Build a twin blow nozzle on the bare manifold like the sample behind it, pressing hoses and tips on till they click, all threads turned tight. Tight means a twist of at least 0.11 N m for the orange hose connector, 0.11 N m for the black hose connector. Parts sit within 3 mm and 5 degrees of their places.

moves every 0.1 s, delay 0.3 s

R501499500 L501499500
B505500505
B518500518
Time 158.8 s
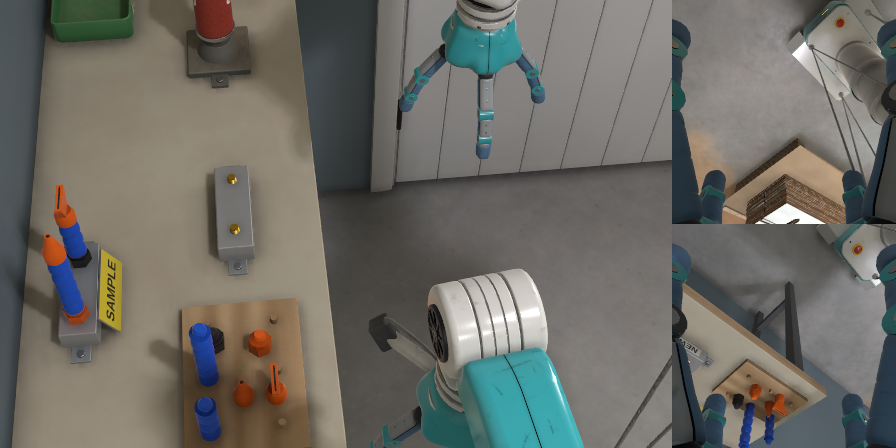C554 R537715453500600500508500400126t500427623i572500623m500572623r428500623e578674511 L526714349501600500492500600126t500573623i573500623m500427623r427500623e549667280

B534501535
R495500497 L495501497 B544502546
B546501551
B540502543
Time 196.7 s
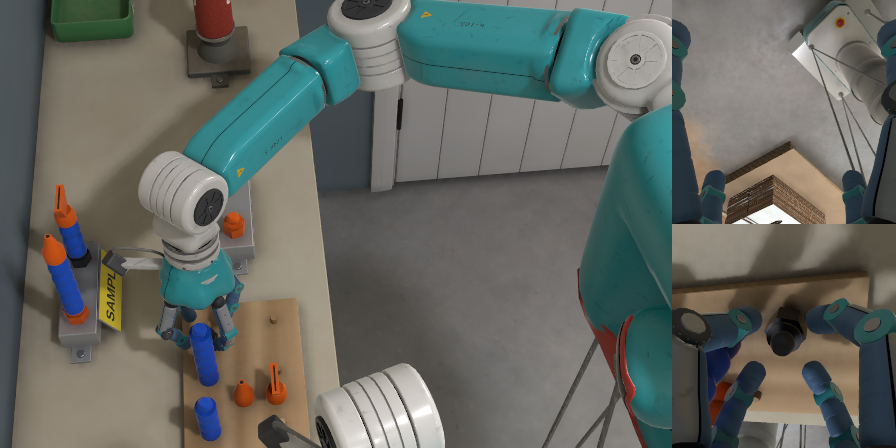C554 R461764410501599484574510567040t500473623i527500623m500527623r473500623e511710471 L507714330501600501475500597126t500573623i573500623m500427623r427500623e540667266

Rt500505500i496500500m500495500r505500500
Rt500505500i496500500m500495500r505500500
Rt500501500i496500500m500499500r501500500
Rt500504498i496500499m500494498r505500498
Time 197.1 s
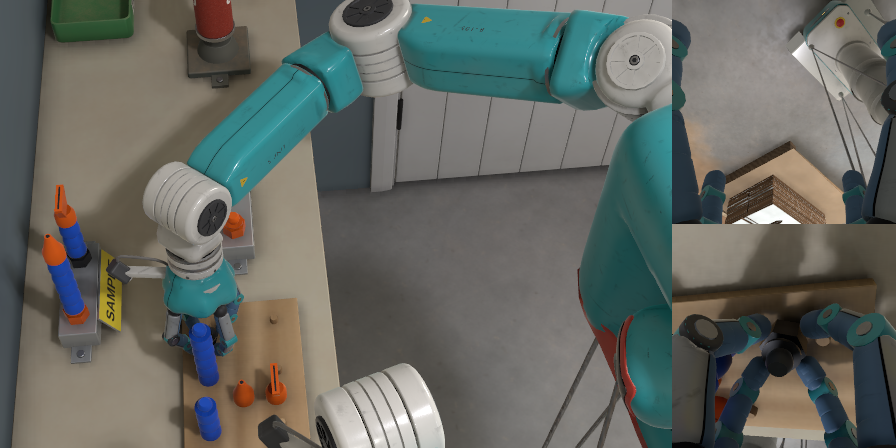C554 R461769410500599484574511566026t500481623i522500623m500520623r479500623e511712471 L507714330501600501475500597126t500573623i573500623m500427623r427500623e540667266

R501498500500499500500t500510495i487500494m500485493r514500493
R501494501501494501500t500517491i479500488m500477486r523500487
R501488503501487502500t500518490i477500487m500475485r524500486
R501479509502475503500r522500487
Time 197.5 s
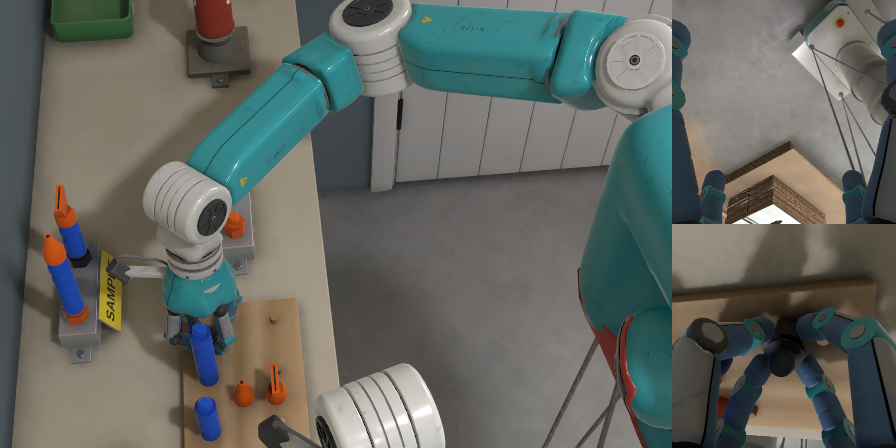C554 R461769410500599484574511566022t500483624i520500623m500519624r482500623e511712471 L507714330501600501475500597126t500573623i573500623m500427623r427500623e540667266

R502474519503464503500
R503474533504456503500i479500488
R503477544504451503500
R504481550504449502500
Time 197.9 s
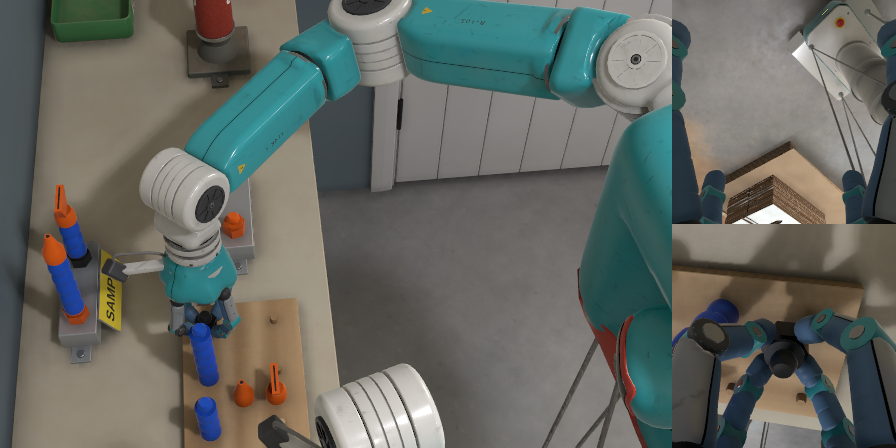C554 R461762413501599487553511584020t500484623i518500622m500517623r483500622e511709472 L507714330501600501475500597126t500573623i573500623m500427623r427500623e540667266

R505486552504449500500
R505491553503449499500
R504494554502448498500
R504496552502448497500
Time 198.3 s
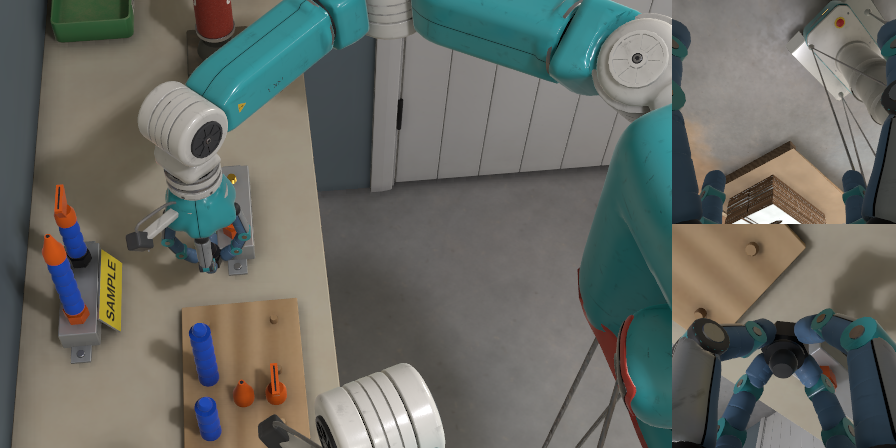C554 R462755429503600494493506600020t500484623i518500622m500517623r483500622e514699481 L507714330501600501475500597126t500573623i573500623m500427623r427500623e540667266

R504497547502449497500
R504498539501453496500
R503500531501458496500
R502501521501469496500
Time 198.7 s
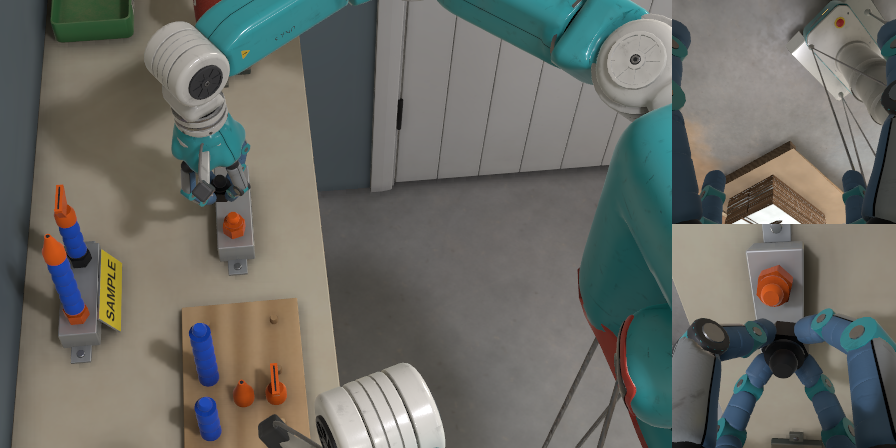C554 R464752454508600503420504560020t500484623i518500622m500517623r483500622e521693490 L507714330501600501475500597126t500573623i573500623m500427623r427500623e540667266

R501501512501481497500
R501500505500491499500
R501499502500497500500
hold
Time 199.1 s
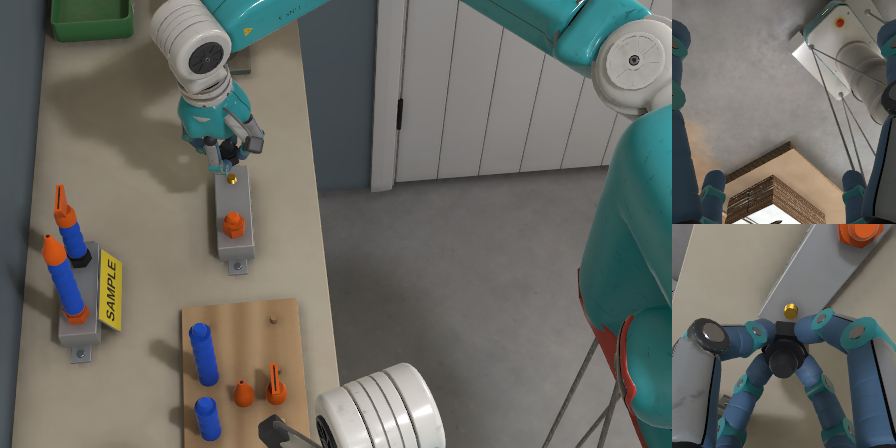C554 R465753466510599509401509511020t500484623i518500622m500517623r483500622e525691493 L507714330501600501475500597126t500573623i573500623m500427623r427500623e540667266

hold
R501504499499500501500
R501509499498500501500
R501514499498500501500
R500515499498500501500
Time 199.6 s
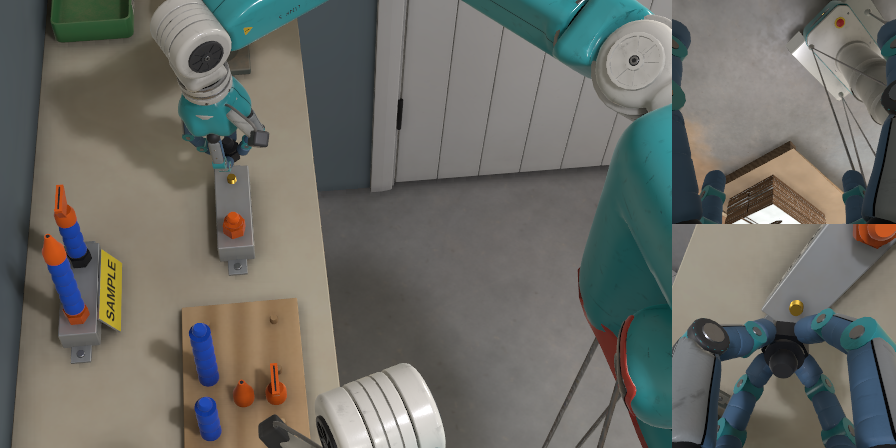C554 R465753467510599510401509506020t500484623i518500622m500517623r483500622e525691494 L507714330501600501475500597126t500573623i573500623m500427623r427500623e540667266

R501513500499500501500
R501510500
R501508500
R501506500
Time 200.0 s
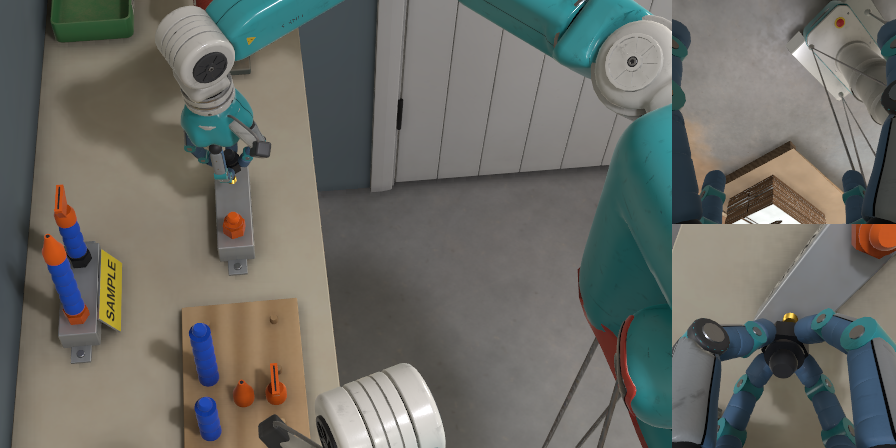C554 R465759467508599507400508506020t500484623i518500622m500517623r483500622e525693494 L507714330501600501475500597126t500573623i573500623m500427623r427500623e540667266

R501505500
R501504500
R501502499
hold
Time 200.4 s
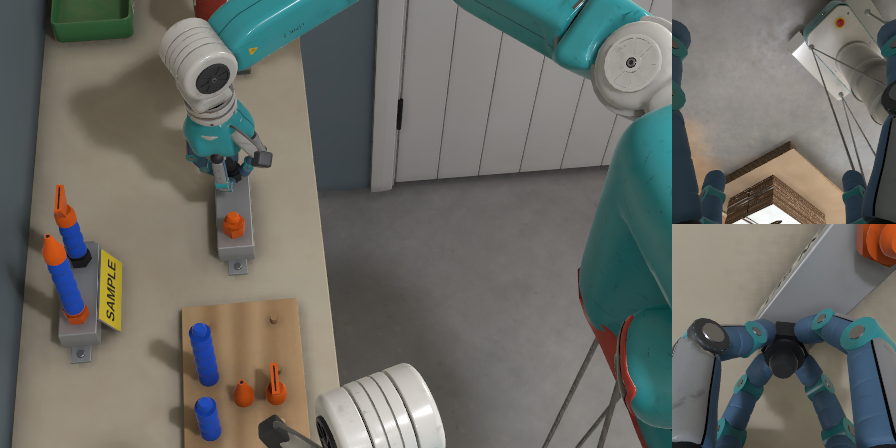C554 R465763467508599507400507506020t500484623i518500622m500517623r483500622e525695494 L507714330501600501475500597126t500573623i573500623m500427623r427500623e540667266

hold
R501501499500524503500
R502501499500549506500
R502501499500559506500
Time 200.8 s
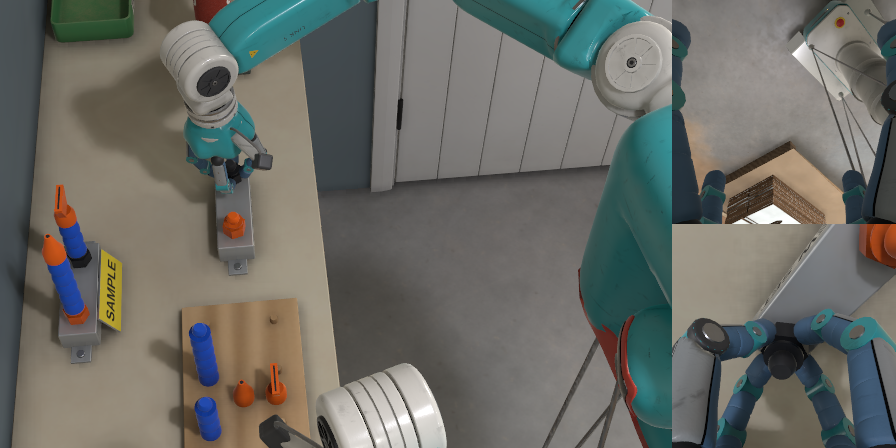C554 R465764467507599507400507506020t500484623i518500622m500517623r483500622e525696494 L507714330501600501475500597126t500573623i573500623m500427623r427500623e540667266

R501501499499560505500
R501501499499560505500
R501501499499561505500
R501501499499561503500
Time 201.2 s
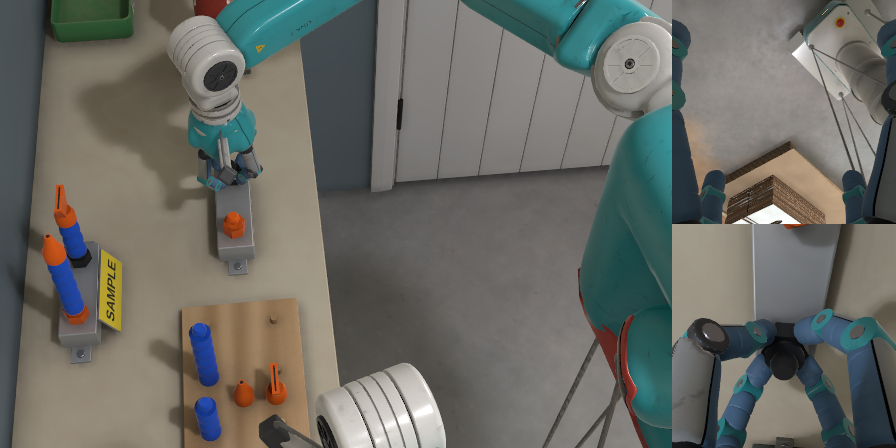C554 R465764467504600503426501567019t500484623i518500622m500517623r483500622e527695495 L507714330501600501475500597126t500573623i573500623m500427623r427500623e540667266

R500501499499561501500t500516491r521500489
R500501499500561501500
R500501500500561501500
R500501500500560500500
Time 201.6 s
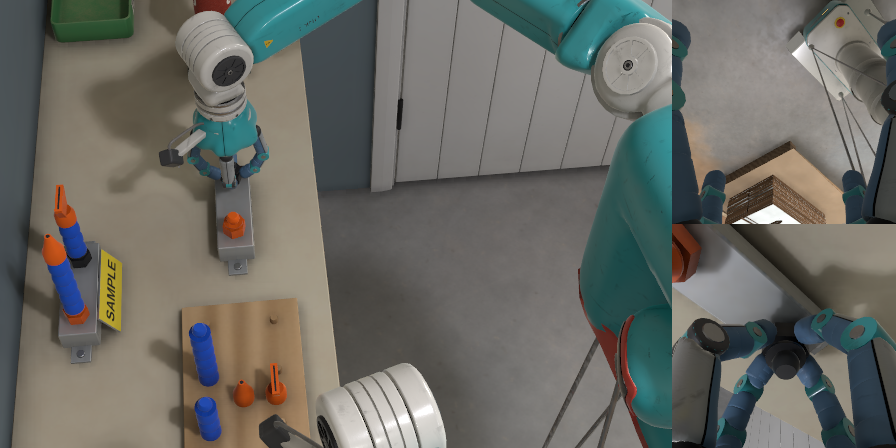C554 R465764467500600500505500600019t500484623i518500622m500518623r484500622e529695497 L507714330501600501475500597126t500573623i573500623m500427623r427500623e540667266

R500501500500560500500
R500501500501560500500
R500501500501561500500
R501501500500561500500
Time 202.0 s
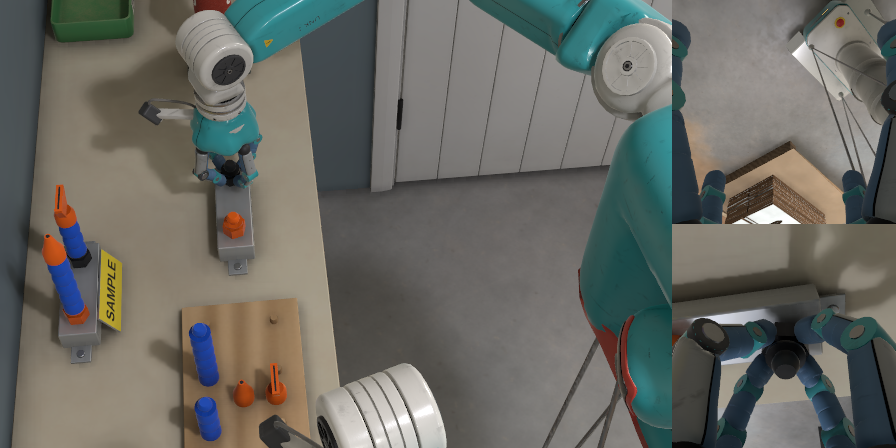C554 R465764467500600499580501559019t500484623i518500622m500518623r484500622e529696497 L507714330501600501475500597126t500573623i573500623m500427623r427500623e540667266

R501501500500561500500
R501501501500561500500
R501501501500561500500
R501501500500561499500
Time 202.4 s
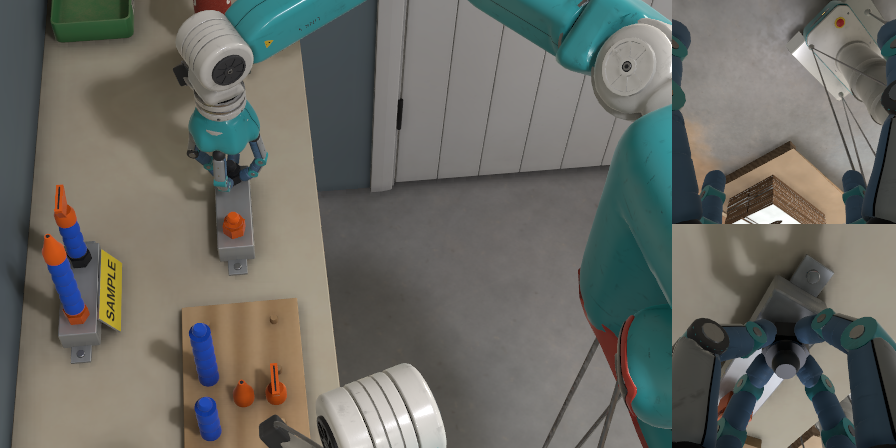C554 R465764467499600499597501475019t500484623i518500622m500517623r484500622e530697497 L507714330501600501475500597126t500573623i573500623m500427623r427500623e540667266

R501501500500561499500
R502501500500560499500i478501488m500475485r520501490
R502501500500561500500
R502502500500561500500
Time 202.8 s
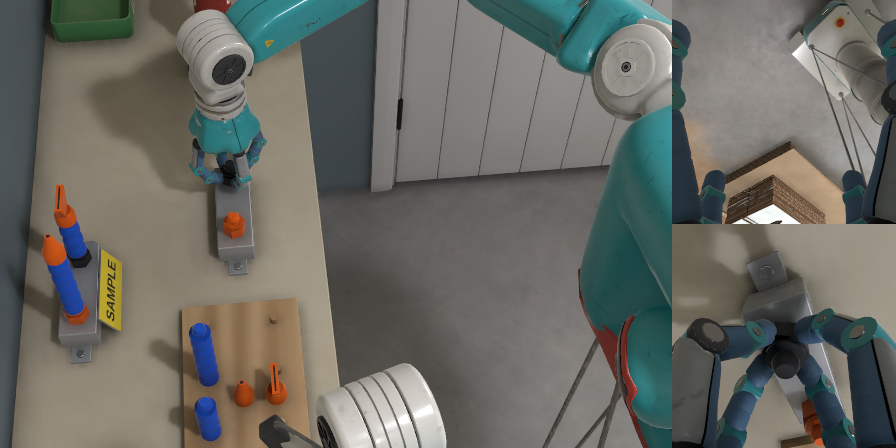C554 R465764467499600499541500409019t500484623i518500622m500517623r484500622e530697497 L507714330501600501475500597126t500573623i573500623m500427623r427500623e540667266

R502501500500557499500t500513493i483501491m500480489r516501492
R502501500500535499500t500504498i494500498m500493497r506500498
R501502499t500499500i501500500m500501500r499500500
R501501499500501500500t500498500i502500500m500502500r498500500
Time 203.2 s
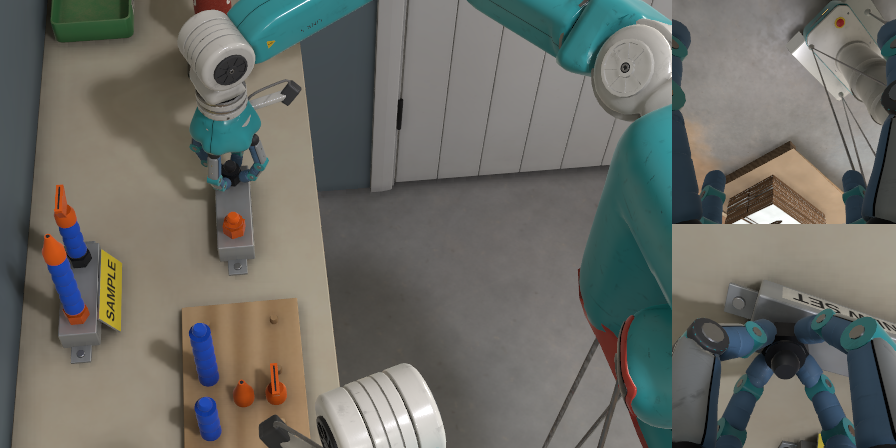C554 R465764467499600500465499406019t500484623i518500622m500517623r483500622e530698497 L507714330501600501475500597126t500573623i573500623m500427623r427500623e540667266

R501501499500494500500t500497500i503500500m500503500r497500500
R501500499500475499500t500496500i504500500m500504500r497500500
R501498499499455499500t500495500i505500500m500504500r495500500
R501496500499445500500i502500500r495500500
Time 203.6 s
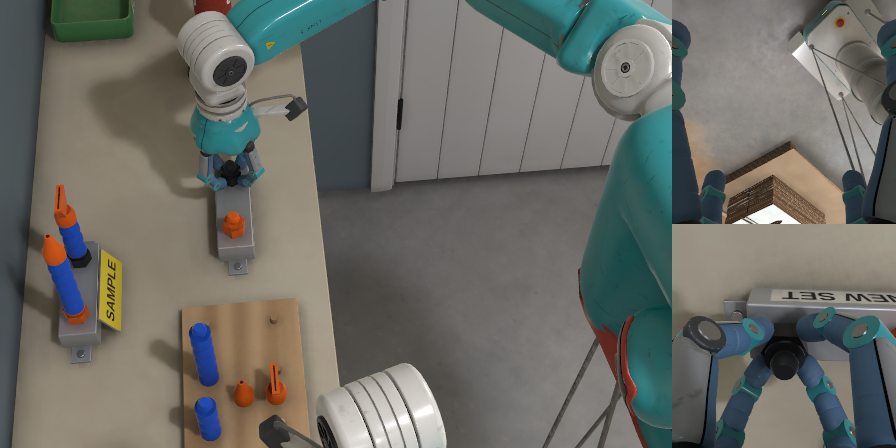C554 R465764467499600500439500421023t500482623i520500622m500519623r481500623e530699497 L507714330501600501475500597126t500573623i573500623m500427623r427500623e540667266

R501497501500443500500m500502500r497500500
R500497500500443500500t500499500i500500501
R500497500500443500500
R500497500500443500500
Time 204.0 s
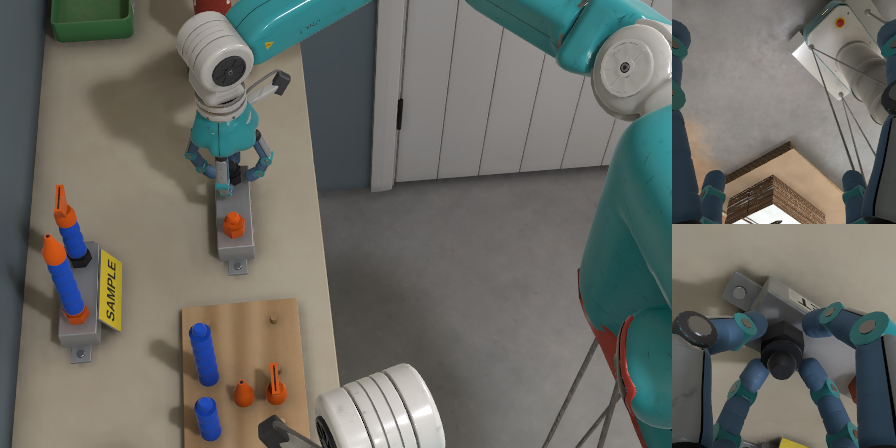C554 R465764467500600500490500400032t500477623i524500622m500523623r477500623e530698497 L507714330501600501475500597126t500573623i573500623m500427623r427500623e540667266

R501498500500443500500
R501498501499443500500
R501499501499443500500
R501499500500443500500
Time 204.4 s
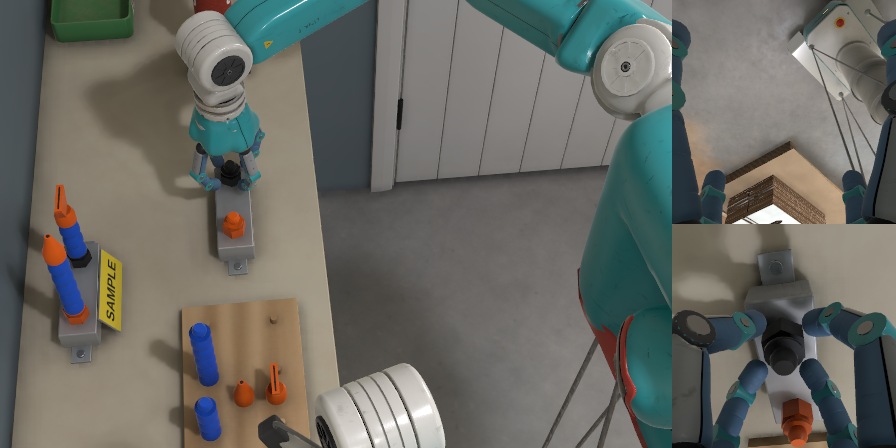C554 R465763467500600500575500434034t500476623i524500623m500524623r475500623e530697497 L507714330501600501475500597126t500573623i573500623m500427623r427500623e540667266

R501499500500443500500
R501498500500443500500
R501498500500443500500
R501499500500443500500
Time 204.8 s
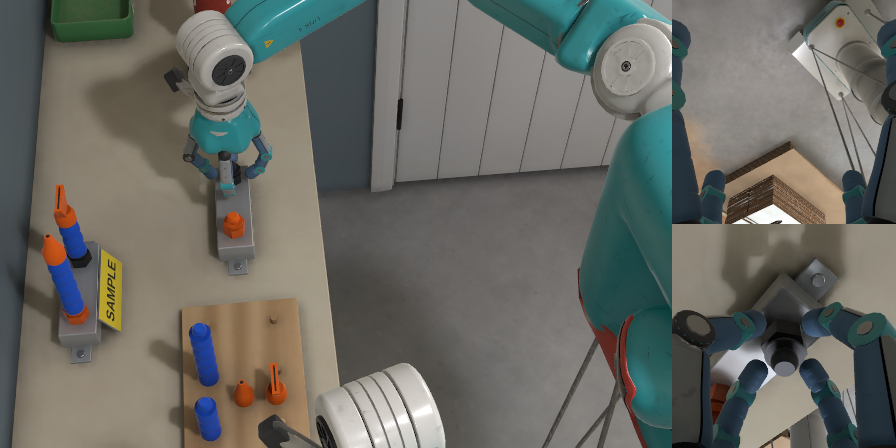C554 R465764467500600500600500502034t500476623i524500623m500524623r475500623e530697497 L507714330501600501475500597126t500573623i573500623m500427623r427500623e540667266

R501499500499443500500
R501499500499443500500
R500498500500443500500
R500498500500443500500
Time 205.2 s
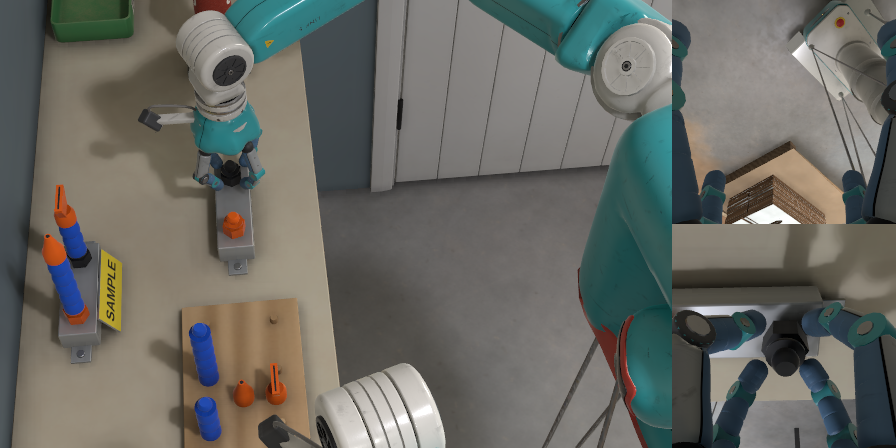C554 R465764467500600500557500582034t500476623i524500623m500524623r475500623e530696497 L507714330501600501475500597126t500573623i573500623m500427623r427500623e540667266

R500499500500443500500t500504500i495500500m500495500r503500501
R501499500500444500500t500505500i494500500r504500501
R501498500500447500500i494500500m500495500r504500500
R501498500500466500500t500505500i494500500m500494500r506500500
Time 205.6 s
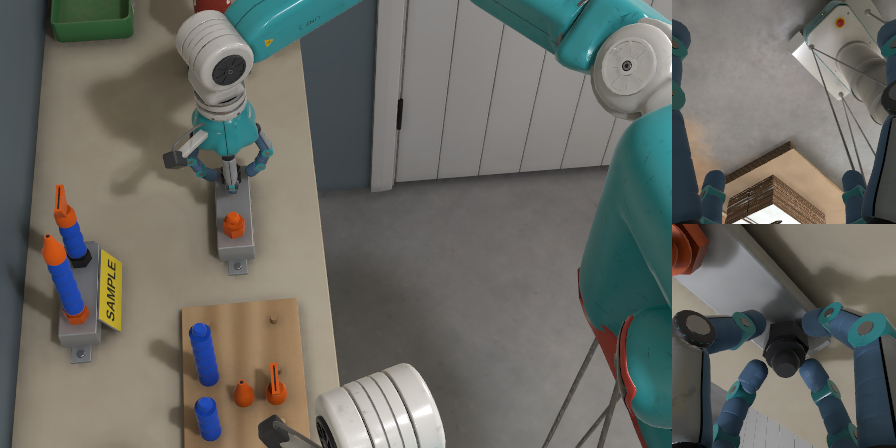C554 R465763467500600500476500597034t500476623i524500623m500524623r475500623e530695497 L507714330501600501475500597126t500573623i573500623m500427623r427500623e540667266

Rt500505501i494500500m500494500r506500500
R501499500500498500500t500505500i498500499m500499499r506500500
Rt500504498i492500496m500492496r506500497
Rt500510494i483500491m500482491r515500492
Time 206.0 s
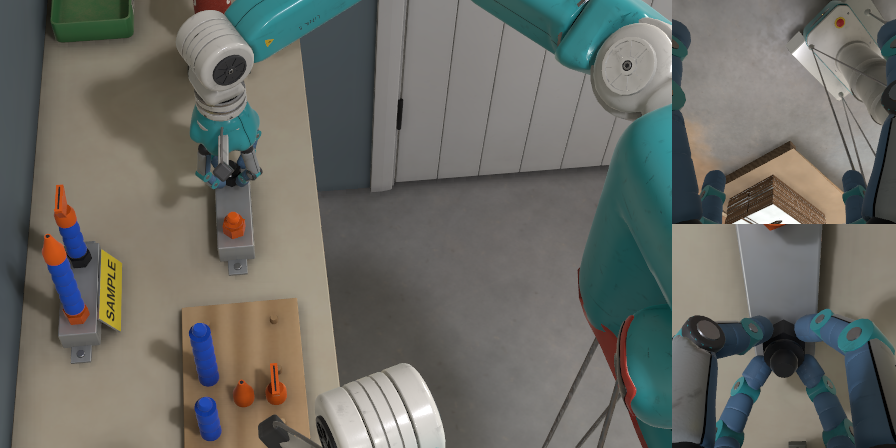C554 R465763467499600500424499566024t500482623i518500624m500519624r480500624e530695497 L507714330501600501475500597126t500573623i573500623m500427623r427500623e540667266

Rt500515490i475500485m500474485r523500485
Rt500516491i475500485m500474485r524500486
R501499500500513500500
R501498500500535500500r522500487
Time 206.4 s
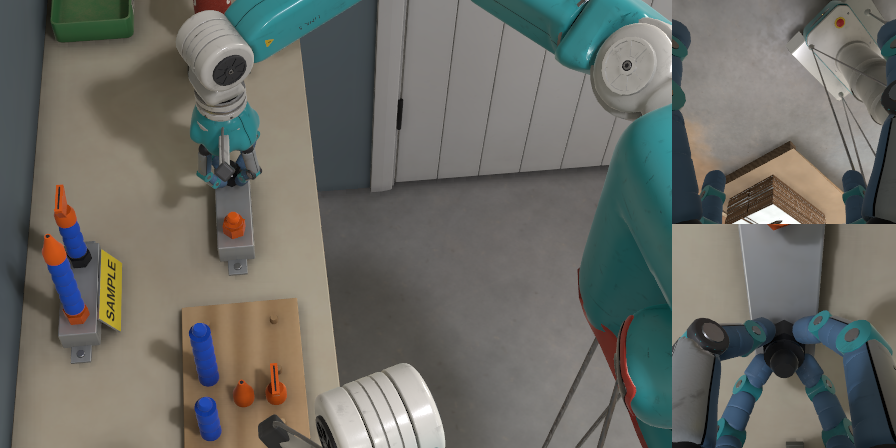C554 R465763467499600500424500565021t500483623i517500623m500518623r482500623e529695497 L507714330501600501475500597126t500573623i573500623m500427623r427500623e540667266

R501498500500551500500
R501499500500556500500
R501498500500557500500
R501498500500558500500
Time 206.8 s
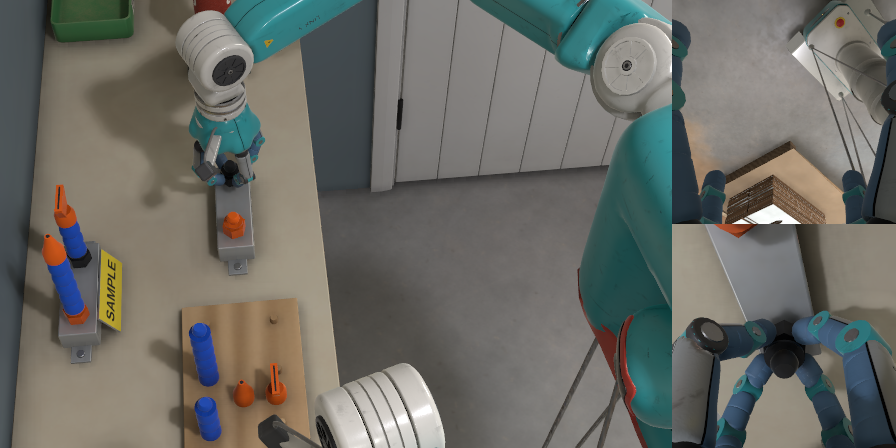C554 R465764467500600500442500581020t500484623i516500623m500518623r482500623e529695497 L507714330501600501475500597126t500573623i573500623m500427623r427500623e540667266

R501499500500558500500
R501498500500557501500
R501498500500557500500
R501499500500558500500
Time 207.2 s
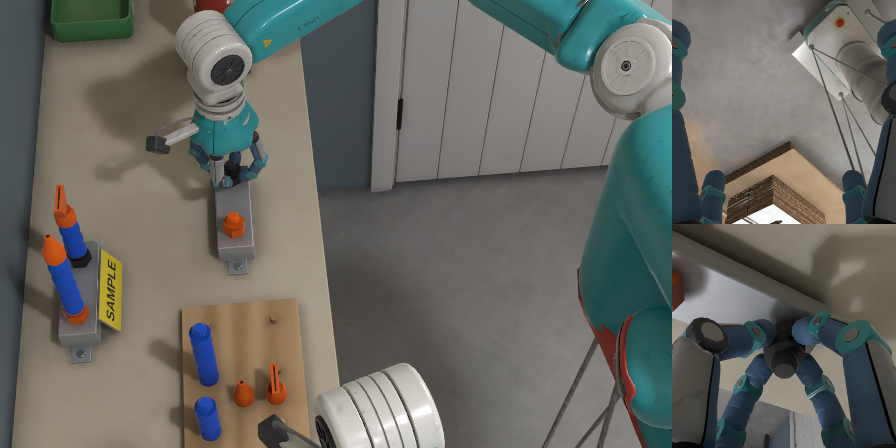C554 R465764467500600500532500595020t500484623i516500623m500518623r482500623e529696497 L507714330501600501475500597126t500573623i573500623m500427623r427500623e540667266

R501499500500558500500
R501498500501557500500
R501498500500557500500
R501498500500558501500
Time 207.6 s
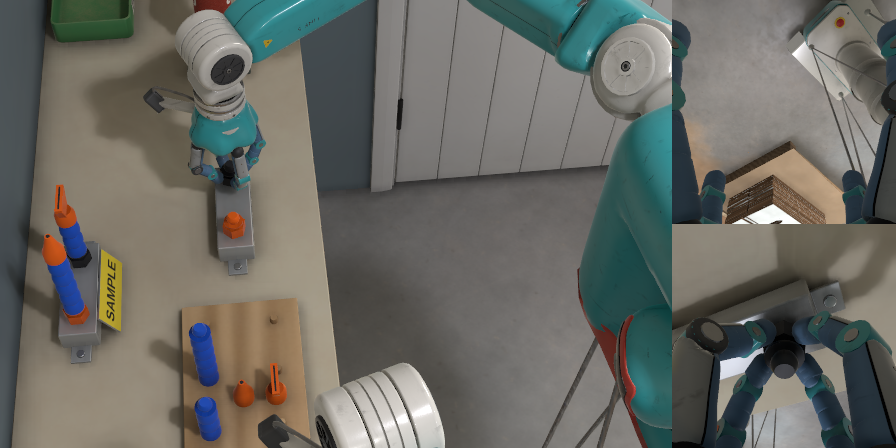C554 R465764467500600500593500538020t500484623i516500623m500518623r482500623e530697497 L507714330501600501475500597126t500573623i573500623m500427623r427500623e540667266

R501498500500557501500
R501499500500558500500
R501499500500558500500
R501498499500557500500
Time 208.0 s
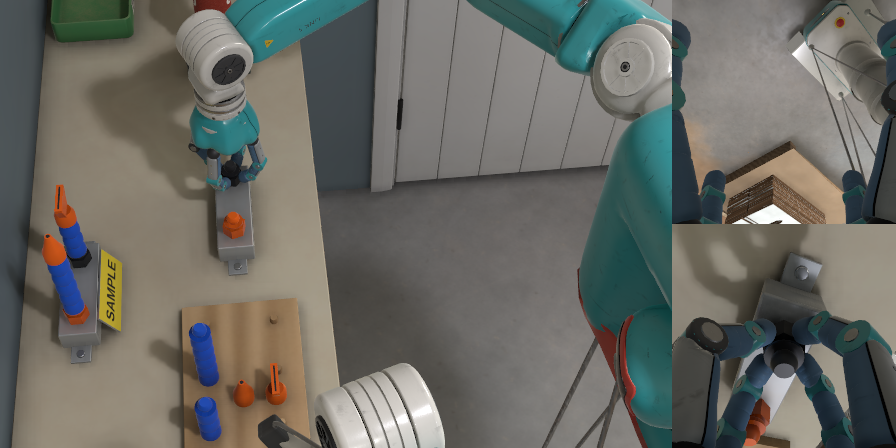C554 R465764467499600500590500456020t500484623i516500623m500517623r482500623e530697497 L507714330501600501475500597126t500573623i573500623m500427623r427500623e540667266

R501498499500557500500
R501499500500557500500e500499500
R501499500501558500500
R501498500501557500500
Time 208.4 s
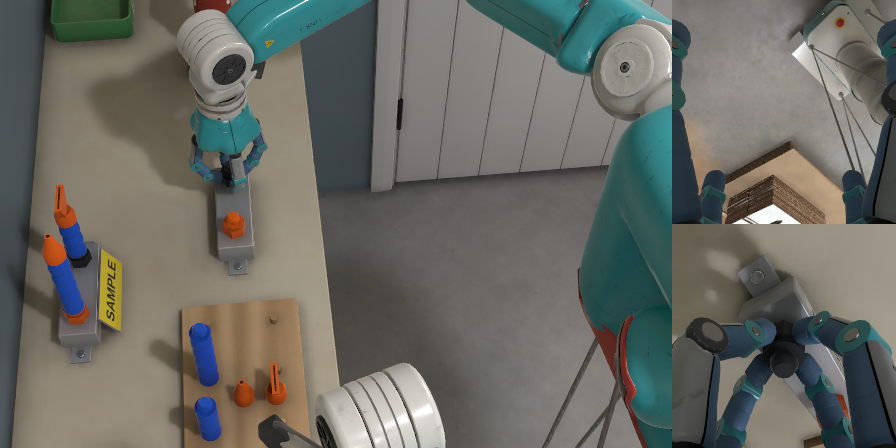C554 R465764467500600500526500404020t500484623i516500623m500517623r482500623e530698497 L507714330501600501475500597126t500573623i573500623m500427623r427500623e540667266

R501498500500544500500t500508496i487500494m501487494r512500495
R501499500500521500500t500499500i499500500m500499500r501500500
Rt500498500i501500500m500501500r499500500
R500499500500499500500t500498500i502500500m500502500r498500500
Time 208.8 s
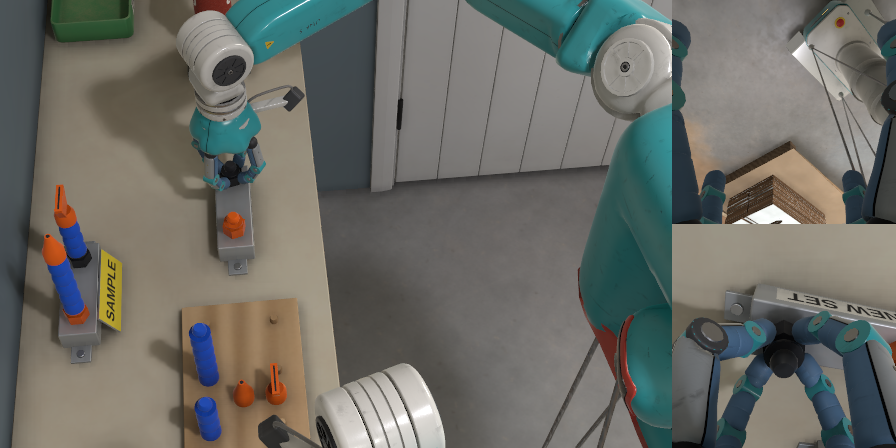C554 R465764467500600500447500415020t500484623i516500623m500517623r482500623e530698497 L507714330501600501475500597126t500573623i573500623m500427623r427500623e540667266

R500499500500485500500t500497499i503500499m500503499r497500499
R500499500500463500500t500495500i506500500m500505500r495500500
R501498500500448500500t500494500i506500500r496500500
R501498500499444500500i504500500m500503500
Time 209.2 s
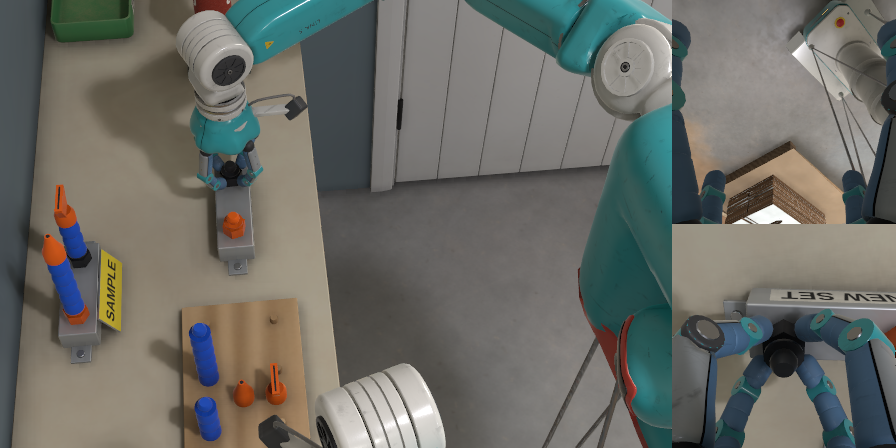C554 R465764467500600500439500421025t500481623i519500624m500519624r480500623e530698497 L507714330501600501475500597126t500573623i573500623m500427623r427500623e540667266

R501499500499444500500t500499500
R500499501500443500500
R500498501500443500500
R501498500500443500500
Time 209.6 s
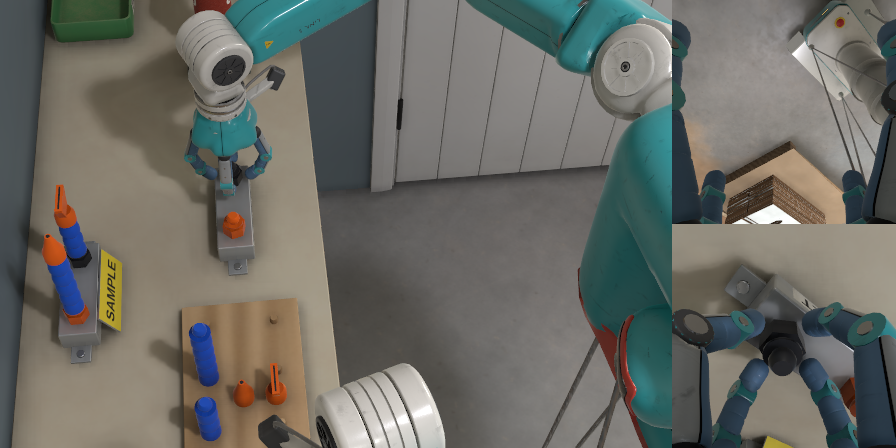C554 R465764467500600499512499401035t500475623i524500623m500524623r476500623e530698497 L507714330501600501475500597126t500573623i573500623m500427623r427500623e540667266

R501499500500442500500
R501499500500442500500
R501498500499443500500
R501498500499444500500
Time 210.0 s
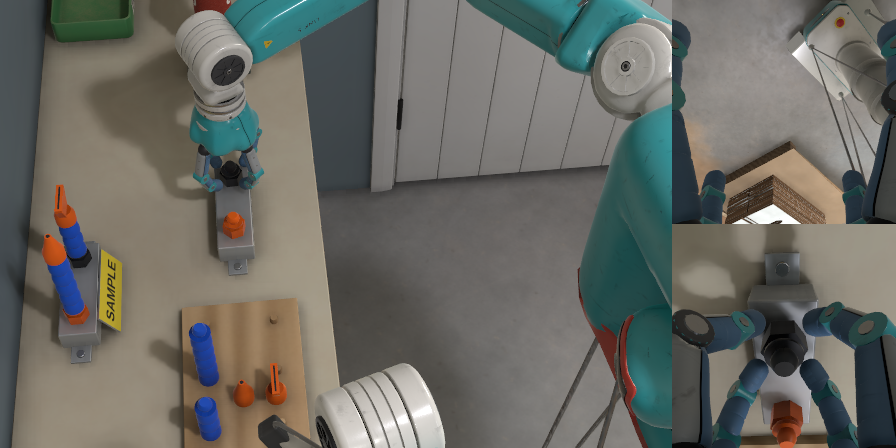C554 R465764467500600500582500443035t500476623i524500623m500524623r476500623e530697497 L507714330501600501475500597126t500573623i573500623m500427623r427500623e540667266

R501499500500443500500
R501499500500442500500
R501499500500443500500
R501498501500443500500
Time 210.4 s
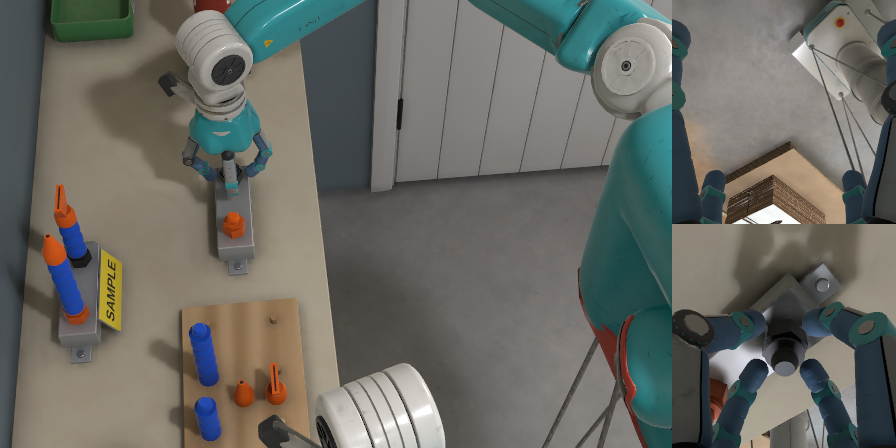C554 R465764467500600500597500525035t500476623i524500623m500524623r476500623e530696497 L507714330501600501475500597126t500573623i573500623m500427623r427500623e540667266

R501498501500442500500
R500499500499443500500
R500499500499443500500
R500498500500443500500
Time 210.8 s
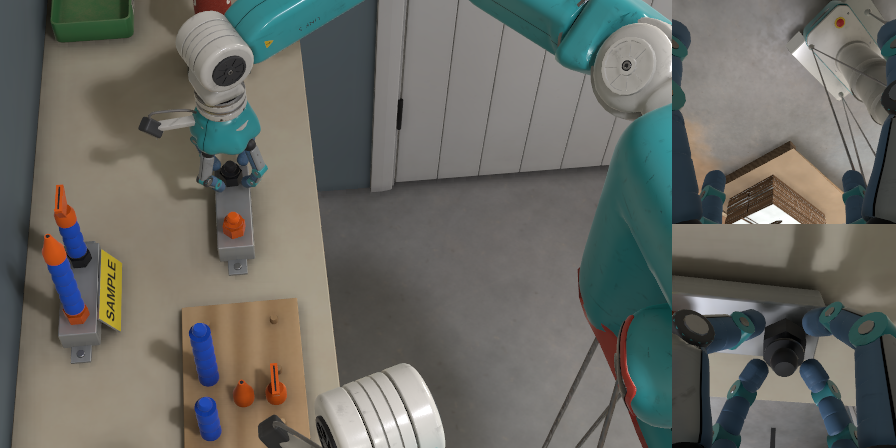C554 R465764467500600500545500589035t500476623i524500623m500524623r476500623e530696497 L507714330501600501475500597126t500573623i573500623m500427623r427500623e540667266

R501498500500443500500t500504500i495500500m500495500r505500500
R501499500500442500500
R501499500500455500500t500504500i495500500m500495500r505500500
R501499500500478500500t500504500i495500500m500495500r505500500
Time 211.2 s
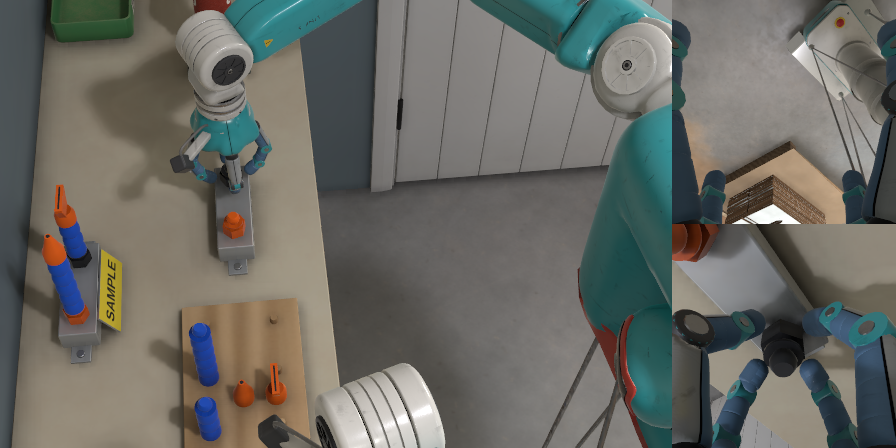C554 R465764467500600500463500593035t500476623i524500623m500524623r476500623e530695497 L507714330501600501475500597126t500573623i573500623m500427623r427500623e540667266

R501498500500494500500t500504500i495500500m500495500r505500500
Rt500504501i494500500m500499500r501500500
Rt500503499i494500497m500493497r506500497
R501499500500513500500t500509495i485500492m500484492r516500492
